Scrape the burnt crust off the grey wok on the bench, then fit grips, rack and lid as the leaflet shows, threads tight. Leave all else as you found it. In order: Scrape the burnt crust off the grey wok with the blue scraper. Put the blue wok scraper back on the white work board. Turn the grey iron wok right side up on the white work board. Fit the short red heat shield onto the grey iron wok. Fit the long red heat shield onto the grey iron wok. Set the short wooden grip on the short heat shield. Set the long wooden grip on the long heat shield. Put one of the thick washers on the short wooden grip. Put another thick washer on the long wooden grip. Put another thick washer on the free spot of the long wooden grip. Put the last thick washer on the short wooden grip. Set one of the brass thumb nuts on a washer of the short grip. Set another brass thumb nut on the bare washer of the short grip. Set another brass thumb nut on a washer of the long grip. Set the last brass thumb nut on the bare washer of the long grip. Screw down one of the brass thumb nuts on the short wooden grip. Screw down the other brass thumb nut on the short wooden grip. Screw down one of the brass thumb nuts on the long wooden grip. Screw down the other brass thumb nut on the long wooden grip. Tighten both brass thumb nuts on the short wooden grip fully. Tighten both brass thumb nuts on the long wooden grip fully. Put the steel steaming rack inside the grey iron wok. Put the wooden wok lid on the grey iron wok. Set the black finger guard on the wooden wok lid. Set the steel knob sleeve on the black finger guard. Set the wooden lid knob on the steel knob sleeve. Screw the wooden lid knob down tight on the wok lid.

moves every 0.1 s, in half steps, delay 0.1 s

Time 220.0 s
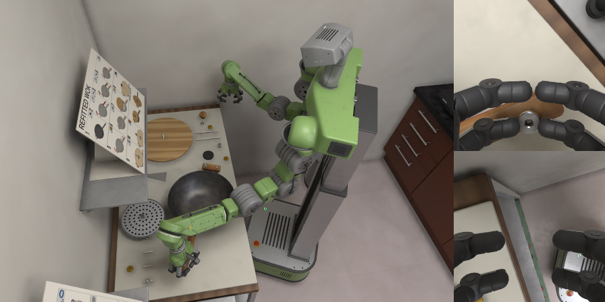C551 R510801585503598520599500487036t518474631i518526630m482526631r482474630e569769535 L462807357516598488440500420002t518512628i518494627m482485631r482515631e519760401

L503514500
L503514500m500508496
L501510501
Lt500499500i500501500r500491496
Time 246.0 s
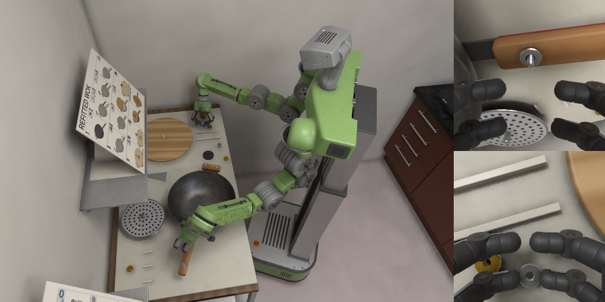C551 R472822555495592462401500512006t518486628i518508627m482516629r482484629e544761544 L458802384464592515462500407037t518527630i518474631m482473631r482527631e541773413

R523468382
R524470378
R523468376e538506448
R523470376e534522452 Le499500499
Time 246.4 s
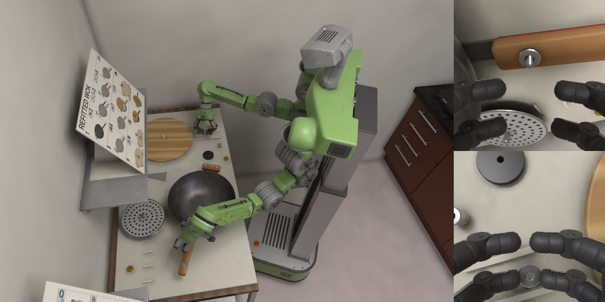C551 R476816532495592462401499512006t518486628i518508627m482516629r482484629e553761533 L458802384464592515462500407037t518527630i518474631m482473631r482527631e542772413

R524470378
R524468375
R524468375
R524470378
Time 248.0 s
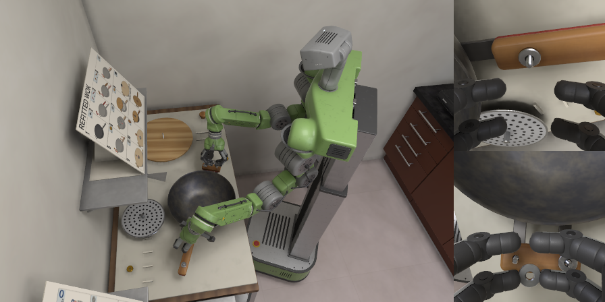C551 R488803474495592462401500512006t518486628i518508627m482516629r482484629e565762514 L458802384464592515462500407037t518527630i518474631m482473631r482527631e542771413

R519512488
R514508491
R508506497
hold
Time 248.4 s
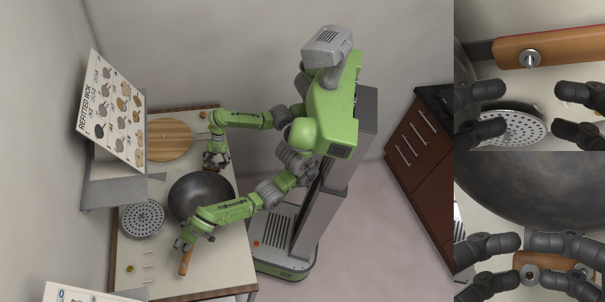C551 R491805471495592462401500512006t518486628i518508627m482516629r482484629e567763513 L458802384464592515462500407037t518527630i518474631m482473631r482527631e542771413

hold
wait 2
R503500500
hold
R500502500
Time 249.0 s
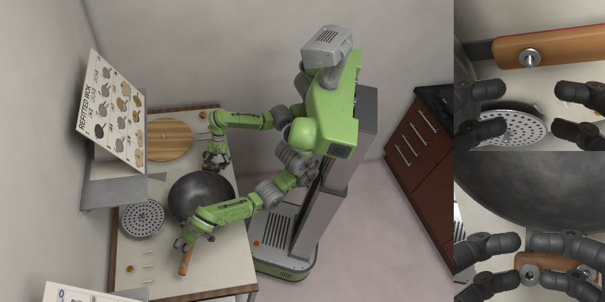C551 R491805471495592462401500512006t518486628i518508627m482516629r482484629e567764513 L458802384464592515462500407037t518527630i518474631m482473631r482527631e542771413

R500504500
R501506501
R504508501
R504512501
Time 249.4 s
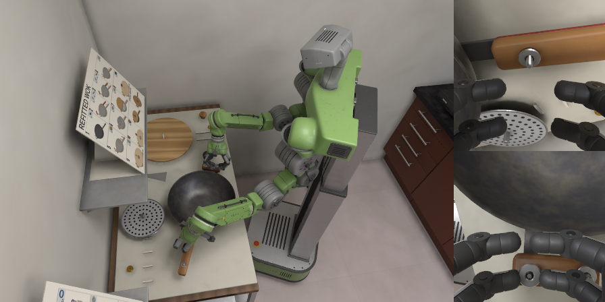C551 R491806471495592462401500512006t518486628i518508627m482515629r482484629e567764513 L458802384464592515462500407037t518527630i518474631m482473631r482527631e542771413

R501512501
R501510501
hold
hold
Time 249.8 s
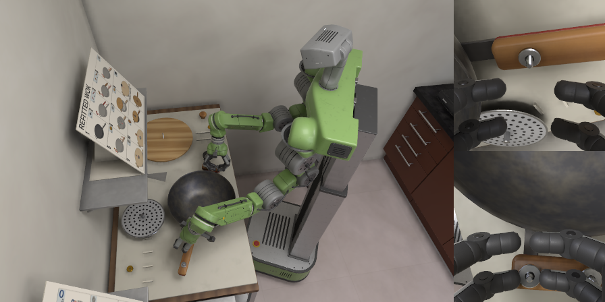C551 R491809471495592461401500512006t518486628i518508627m482515629r482484629e567765513 L458802384464592515462500407037t518527630i518474631m482473631r482527631e542771413

hold
Rt500499500i500501500m500495498r500505498
Rt500495501i500507502m500501499r500499499
Rt500490502i500514503m500507501r500493501
Rt500490502i500515503m500509501r500491501
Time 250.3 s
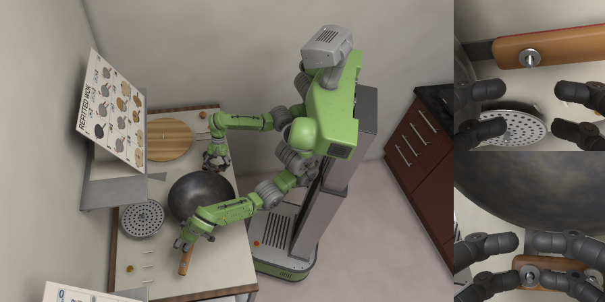C551 R491809471495592462401500512013t518483629i518512628m482516629r482484629e567765513 L458802384464592515462500407037t518527630i518474631m482473631r482527631e542771413

hold
hold
hold
hold
Rm500502500
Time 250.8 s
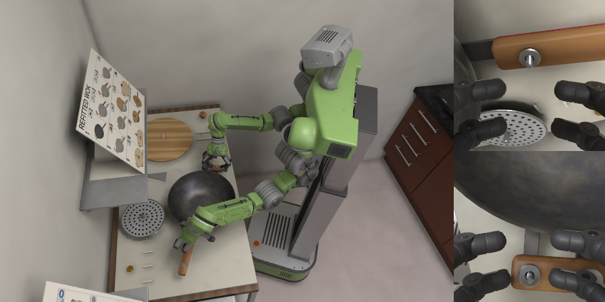C551 R491809471495592462401500512034t518475631i518525631m482524630r482475630e567765513 L458802384464592515462500407037t518527630i518474631m482473631r482527631e542771413

hold
Rt500499500i500502500m500503500r500498500
R501494501m500504501
R501486501e496504499
R501472501
R503466500m500501500
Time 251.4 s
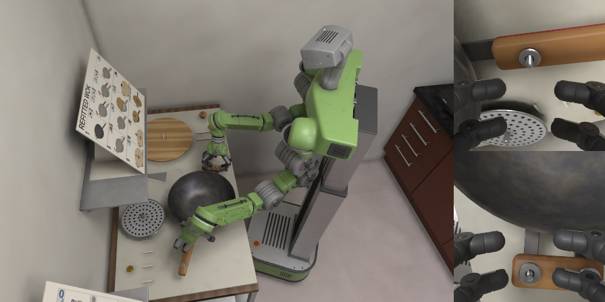C551 R491806471495592462401500512037t518474631i518527631m482528631r482474630e567765513 L458802384464592515462500407037t518527630i518474631m482473631r482527631e542772413

R503466500m500499500
R504480501
hold
R503496503
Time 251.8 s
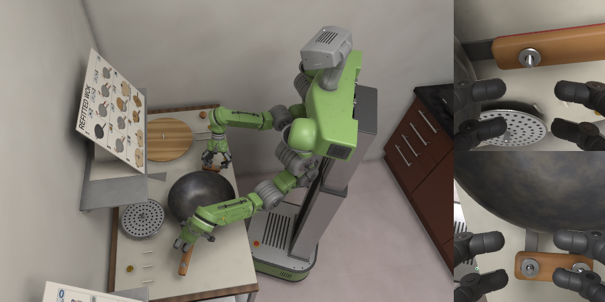C551 R491802471495592462401500512037t518474631i518527631m482527631r482474630e566764513 L458802384464592515462500407037t518527630i518474631m482473631r482527631e542771413

hold
hold
R506500505499498504500i500499500m500499500
R512498514499494513500
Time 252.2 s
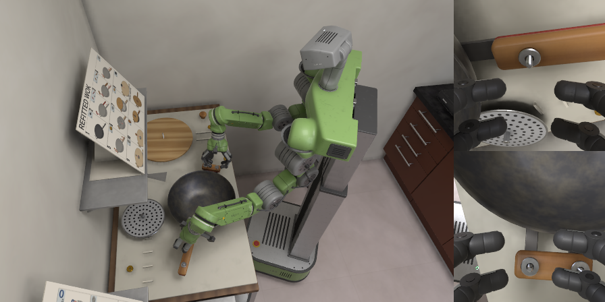C551 R491801471495592461401500512037t518474631i518527631m482527631r482474630e566764513 L458802384464592515462500407037t518527630i518474631m482473631r482527631e542771413

R522500529499488518500
R531504546499480521500
R539520561499468516500
R543534571502458507500
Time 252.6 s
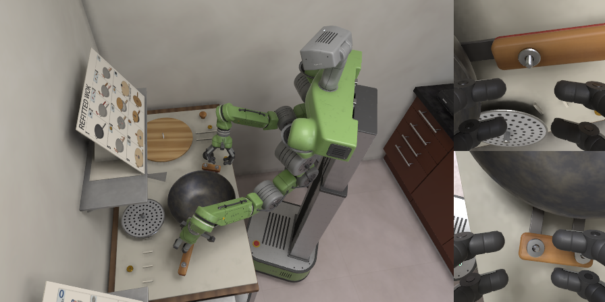C551 R496803480488591459401486498036t518474631i518526631m482526631r482474630e576769517 L458802384464592515462500407037t518527630i518474631m482473631r482527631e542771413

R543550574505454491500
R540556568508454480500
R533550556506462479500
R524538539504474484500
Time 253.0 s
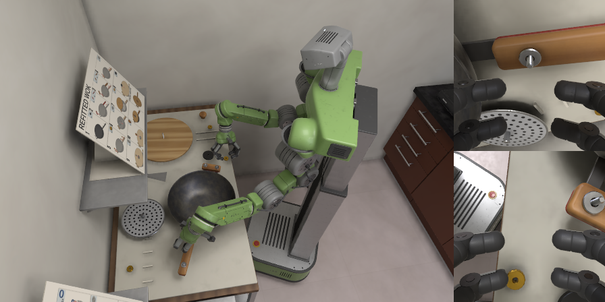C551 R504813493509592462406496468036t518474631i518526631m482526631r482474630e575769519 L458802384464592515462500407037t518527630i518474631m482473631r482527631e542771413

R516524521503486491500
R509512508503494497500
hold
R501500501
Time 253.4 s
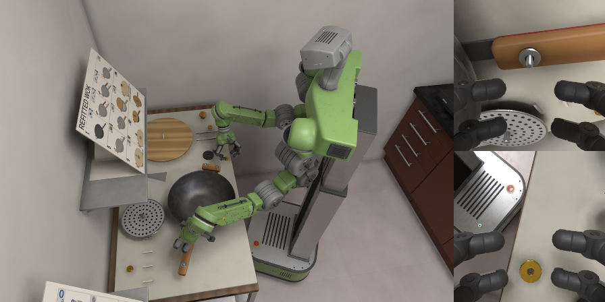C551 R506817496515592464408500461036t518474631i518526631m482526631r482474630e574769520 L458802384464592515462500407037t518527630i518474631m482473631r482527631e542771413

hold
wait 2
R503504503 Le503490503
R502514504
R500526506
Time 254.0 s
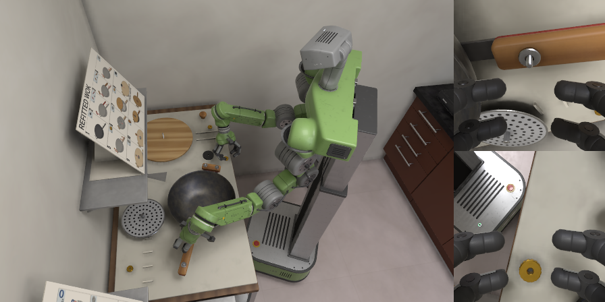C551 R506817496515592464408500461036t518474631i518526631m482526631r482474630e573769520 L458802384464592515463500407037t518527630i518474631m482473631r482527631e542771413

R500534506
R499532504500500500500
R500526503
R501520501
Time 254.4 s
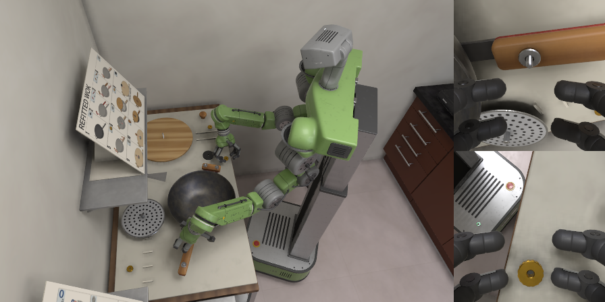C551 R506824497515592464408500461036t518474631i518526631m482526631r482474630e573772520 L458802384464592515462500407037t518527630i518474631m482473631r482527631e542770413

R503516503
R501512501
R503508500
hold
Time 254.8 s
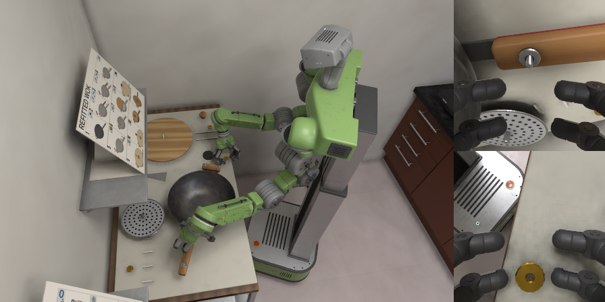C551 R505827497515592464408500461036t518474631i518526631m482526631r482474630e573774520 L458802384464592515462500407037t518527630i518474631m482473631r482527631e542770413

Rr500501501
hold
Rt500505500i500494500m500495501r500505501
Rt500511500i500489500m500489500r500511500
Rt500506500i500495500m500494500r500506500
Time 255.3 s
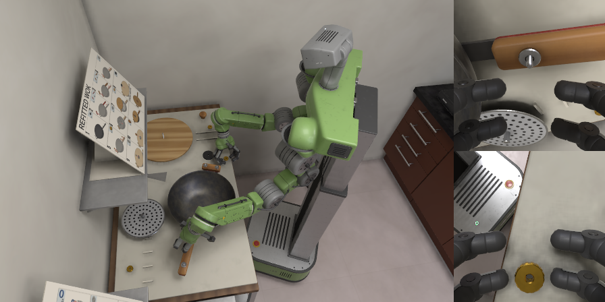C551 R505827497515592464408500462030t518477631i518523631m482524631r482475630e573774520 L458802384464592515462500407037t518527630i518474631m482473631r482527631e542770413

Rt500501498i500497498m500496498r500503498
Rt500502498i500494497m500493497r500507497
Rt500506497i500489495m500489495r500511495
hold
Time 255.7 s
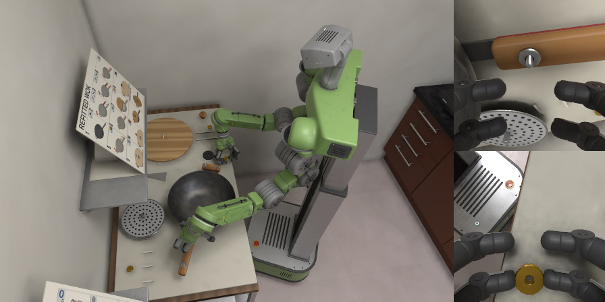C551 R506828497515592464408500461013t518484629i518513628m482517629r482482629e573774520 L458802384464592515462500407037t518527630i518474631m482473631r482527631e542770413

Rt500505498i500493497m500489496r500511496
hold
hold
Rm500489495
Rt500500501i500501501m500490496r500510496
